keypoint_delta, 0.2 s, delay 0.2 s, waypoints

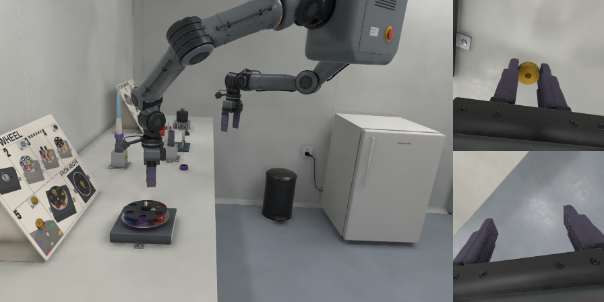R 40 349 1542, -3 100 -1, 50 2 87, 94. L -223 447 1083, -1 100 0, -24 0 97, 29. Base. Camera 513, 2 29 96, 100 -7 0

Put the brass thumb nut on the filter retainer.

R500500500 L507480436503500470499500531 B500500500
